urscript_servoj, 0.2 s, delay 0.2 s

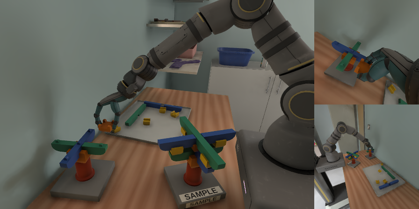R joints 29 36 28 98 28 17 -31, 585 30 182, -2 34 -94, 100 5 0, 34, tips 12 15 104, 17 62 105, 3 62 105. Torso joints 547. Base. Camera 298 477 492, 24 -88 -42, -96 -27 2
servoj([0.5143, 0.6219, 0.4934, 1.7142, 0.4807, 0.3033, -0.5415])
rq_move(147)
set_thumb([0.012, 0.015, 0.104])
set_index([0.017, 0.062, 0.105])
set_middle([0.003, 0.062, 0.105])
set_torso([0.547])
set_base([0.000, 0.000, 0.0000])

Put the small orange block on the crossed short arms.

servoj([0.2003, 0.7607, 0.3267, 1.3974, 0.3746, 0.4093, -0.3425])
rq_move(194)
set_thumb([0.015, 0.039, 0.098])
set_index([0.017, 0.046, 0.101])
set_middle([0.003, 0.055, 0.103])
set_base([0.000, 0.000, 0.0001])
